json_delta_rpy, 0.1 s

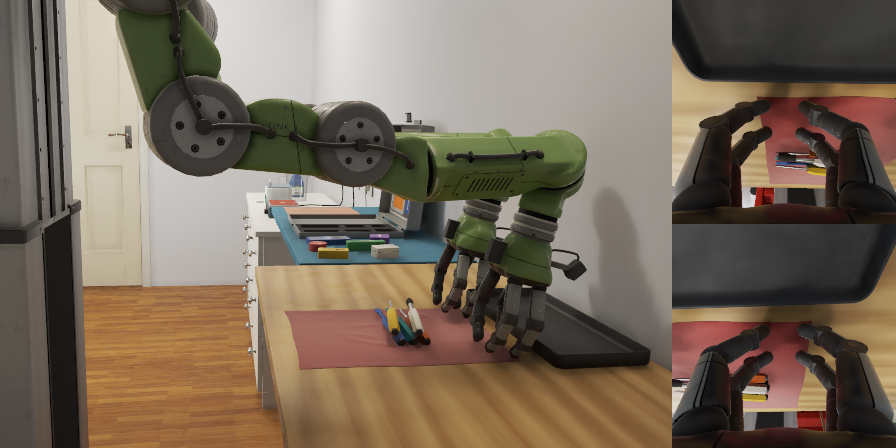R 531 -90 20, -25 0 -97, -1 -100 0, 30, tips 18 -23 147, 18 23 146, -18 21 147, -18 -22 147. L 532 92 20, -25 1 -97, -1 -100 0, 31, tips 18 23 146, 18 -23 146, -18 -22 147, -18 22 146. Base. Camera 162 -875 312, 17 97 -16, 99 -17 3

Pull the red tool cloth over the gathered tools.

{"right": {"position": {"x": -0.1, "y": 0.5, "z": 0.0}, "grip": 0.16, "thumb": {"thumb_x": -0.1, "thumb_y": 1.9, "thumb_z": 0.1}, "index": {"index_x": 0.0, "index_y": -1.5, "index_z": 0.1}, "middle": {"middle_x": 0.0, "middle_y": -2.2, "middle_z": 0.0}, "ring": {"ring_x": 0.0, "ring_y": 1.9, "ring_z": 0.0}}, "left": {"position": {"x": 0.3, "y": -1.3, "z": -0.1}, "grip": 0.19, "thumb": {"thumb_x": 0.0, "thumb_y": -1.3, "thumb_z": 0.1}, "index": {"index_x": 0.0, "index_y": 1.2, "index_z": 0.0}, "middle": {"middle_x": 0.0, "middle_y": 1.9, "middle_z": 0.0}, "ring": {"ring_x": 0.0, "ring_y": -2.2, "ring_z": 0.0}}}
